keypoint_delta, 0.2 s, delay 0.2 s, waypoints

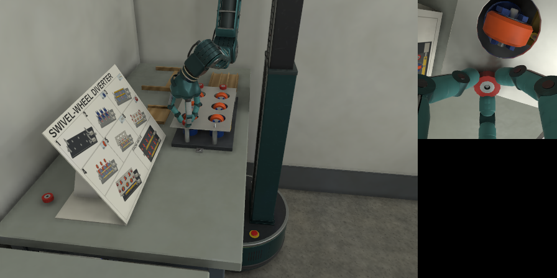R -71 532 931, -1 100 0, 96 1 -29, 23, tips 0 -19 151, 16 9 152, -19 11 153. Base. Camera 632, 0 55 84, 100 -1 0

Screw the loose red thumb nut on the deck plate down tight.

R500500496494500475509500528t500495500i504502499m496502500 B500500500
